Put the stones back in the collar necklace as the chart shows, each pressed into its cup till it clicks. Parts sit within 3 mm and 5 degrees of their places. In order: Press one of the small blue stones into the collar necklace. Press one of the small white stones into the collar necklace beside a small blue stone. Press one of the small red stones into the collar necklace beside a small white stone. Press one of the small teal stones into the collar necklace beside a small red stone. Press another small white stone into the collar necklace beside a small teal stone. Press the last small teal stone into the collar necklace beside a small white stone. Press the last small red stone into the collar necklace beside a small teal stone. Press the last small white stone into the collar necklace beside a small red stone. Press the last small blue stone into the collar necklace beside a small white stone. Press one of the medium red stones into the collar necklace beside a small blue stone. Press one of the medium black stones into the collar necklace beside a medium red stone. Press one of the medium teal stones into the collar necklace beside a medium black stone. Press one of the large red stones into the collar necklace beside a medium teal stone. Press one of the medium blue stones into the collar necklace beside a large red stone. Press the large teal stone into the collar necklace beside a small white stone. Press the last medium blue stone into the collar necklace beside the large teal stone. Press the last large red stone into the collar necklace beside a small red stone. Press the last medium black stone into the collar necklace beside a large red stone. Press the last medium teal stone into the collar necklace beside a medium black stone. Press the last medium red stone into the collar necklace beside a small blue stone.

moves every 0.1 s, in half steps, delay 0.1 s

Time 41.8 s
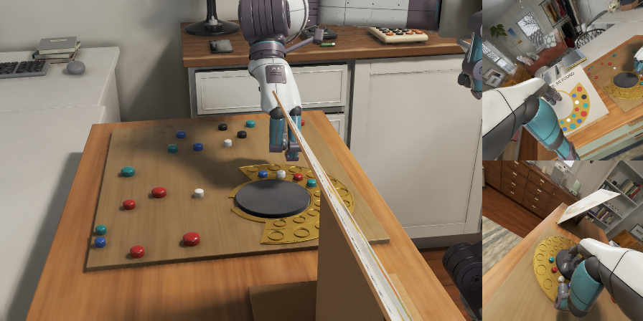C525 R518609491500600499503499400014t523533634i530581635m509554588e541568625 L574540384500600500599500512119t521514652i530370654m506370654e673567355

R429500591i497500500m500500502e524508550
R429500591t500501500e523508545
R431502590i499500500e522506541
R440506579e519506532
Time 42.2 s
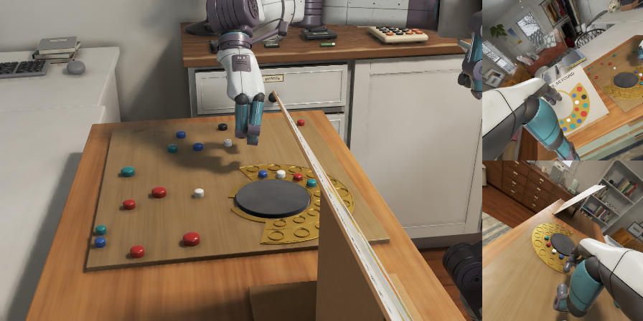C525 R504609509500600499503499400015t524533634i526583635m509554592e546570636 L574540383500600500599500512119t521514652i530370654m506370654e673567355

R452510564
R470516536
R488520515
R498518501
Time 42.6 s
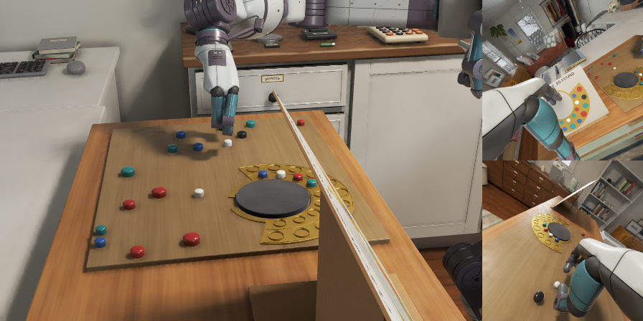C525 R494611522500600499503499400015t524533633i526583635m509554593e550572641 L574540384500600500599500512119t521514652i530370654m506370654e673567355

R500512500
hold
hold
hold
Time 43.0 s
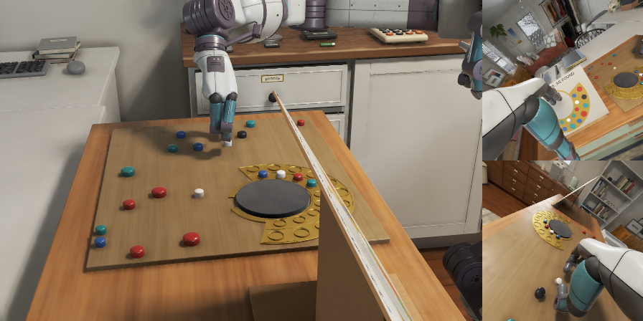C525 R494614523500600500503500400015t524533633i526583635m509554593e550573641 L574540383500600500599500512119t521514652i530370654m506370654e673566355

R505512497t500503500i500496500
R510524494t500505500i501495500
R509526496i501495500
R502516499i501495500
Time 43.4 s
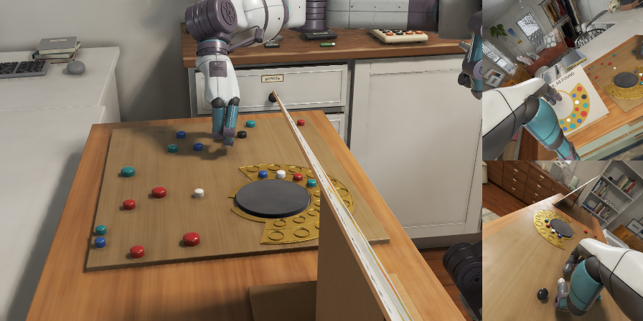C525 R495616522500600500503500400010t524536633i526579635m509554593e550574641 L574540383500600500599500512119t521514652i530370654m506370654e673566355

R500508500i500495500
Rt500501500i500495500
Rt500502500i501495500
Rt500504500i501495500
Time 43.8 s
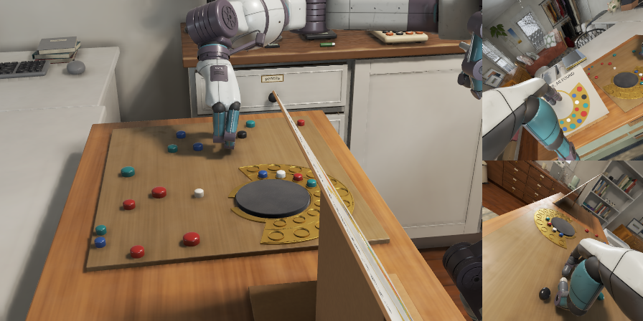C525 R495618522500600500503500400005t524539633i527574635m509554593e550576642 L574540384500600500599500512119t521514652i530370654m506370654e673566355

Rt500504500i501495500
Rt500504500i500495500
Rt500501499i500498499
Rt500503497i500497497m500500497
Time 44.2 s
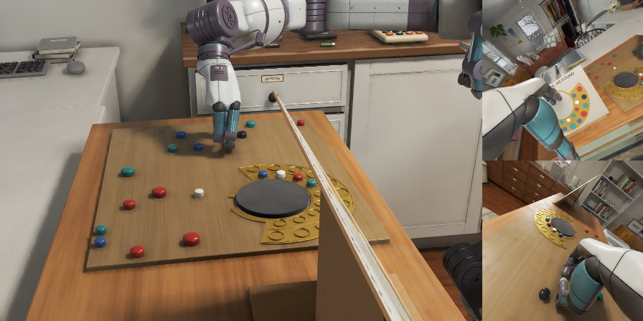C525 R495618522500600500503500400001t524540634i527570637m509554593e550576642 L574540383500600500599500512119t521514652i530370654m506370654e673566355

R500494500t501505497i501496496m500499496
R502482499
R513468481500506500500t500506498i501494497m500500496e497476497
R527464461500512500500t500506498i501494498m500500496e492470490
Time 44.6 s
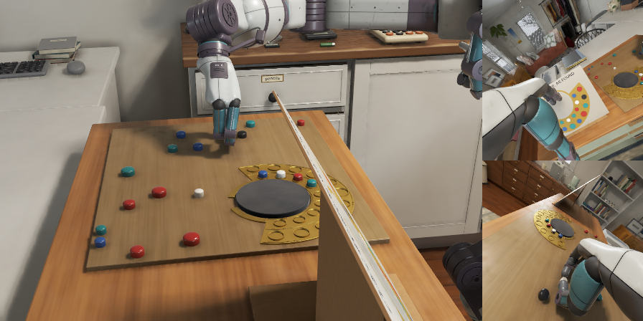C525 R495616522500600500503500400001t524540633i527571635m509553589e550575642 L574540384500600500599500512119t521514652i530370654m506370654e673567355

R546470435500516500500m500500496e488472482
R556486421500518500500m500500496e484480475
R562496411500518500500e480482466
R562500411500518500500m500500496e478482459
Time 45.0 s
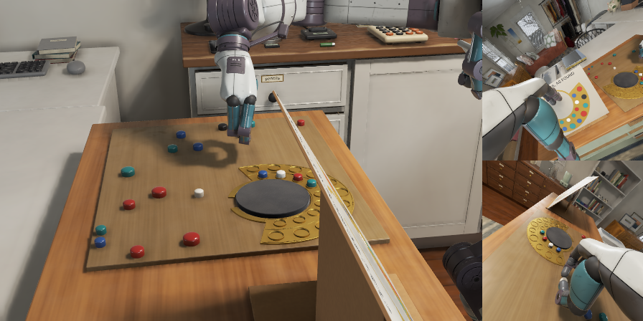C525 R504611508500600500491500400001t524540633i527570636m509554584e548570638 L574540384500600500599500512119t521514652i530370654m506370654e673566355

R562498411499520502500e476480450
R564502413500520500500e476482450
R564500411498520499500m500501498e474478440
R562500411498518499500
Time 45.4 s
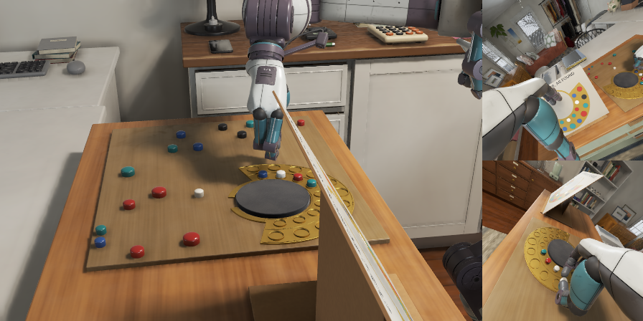C525 R517611491500600501477501403001t524540633i527570636m509554580e543566629 L574540384500600500599500512119t521514652i530370654m506370654e673566355

R562500411498518501500
R561500415499518502500
R555502425500516500500e479484430
R543504439500514500500
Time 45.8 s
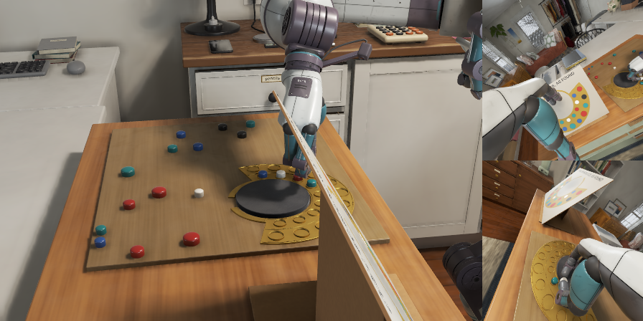C525 R529611473500600500465500406002t524540633i527570636m509555579e538562614 L574540384500600500599500512119t521514652i530370654m506370654e673566355

R526512463
R512518485
R501516498
R499512502
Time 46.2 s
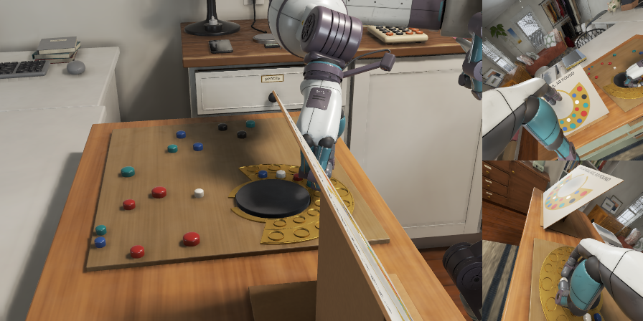C525 R534613467500600500461500408002t524540633i527570636m509555579e535561605 L574540383500600500599500512119t521514652i530370654m506370654e673566355

hold
hold
hold
hold
hold
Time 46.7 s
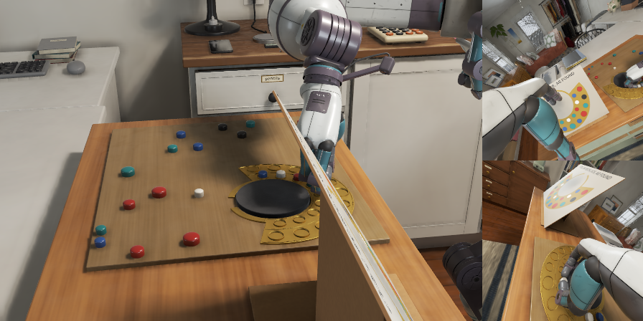C525 R534614467500600500461500408002t524540633i527570636m509555579e535563606 L574540384500600500599500512119t521514652i530370654m506370654e673567355

hold
R499502496500502500500t501509496i502490494m500501501
R496504493t502515494i503486491
R497506495t502514494m500501500
R499508498t501510496i502490494
R500508500t501508497i502492496m500500499
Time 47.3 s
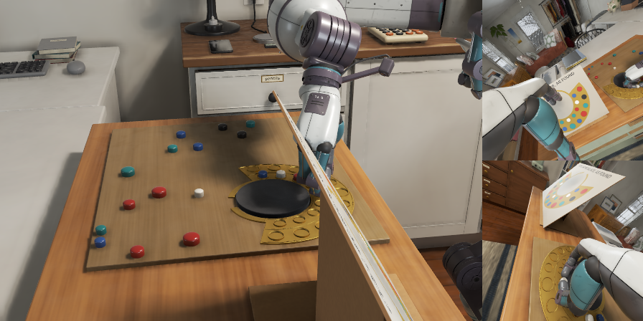C525 R533615466500600500460500408002t524541634i527570636m509556580e535563605 L574540383500600500599500512119t521514652i530370654m506370654e673567355

R500510500
R500516500
R502524501i501492495
R502528501i501491495
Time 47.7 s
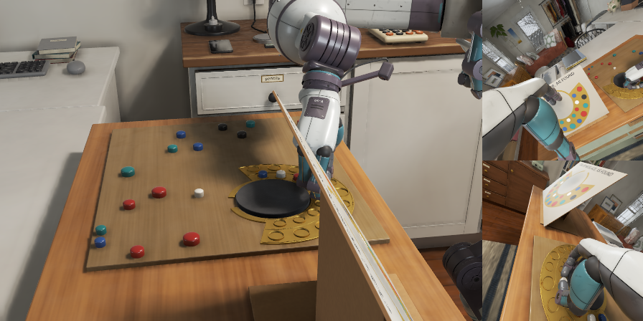C525 R533617466500600500460500408002t524541634i528570636m509556579e535564605 L574540384500600500599500512119t521514652i530370654m506370654e673566355

R500528500t501510496i501489495
R500514500t502512495i502488495e500500500
R500502500t502514495i502487494e500492500
R500498500t502515494i503486493
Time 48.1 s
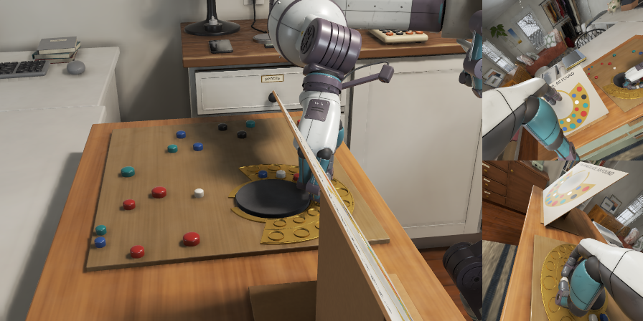C525 R533617466500600500460500408002t524540633i527570635m509556579e535565605 L575540384500600500599500512119t521514652i530370654m506370654e673567355

Rt502517492i503485491
hold
hold
hold
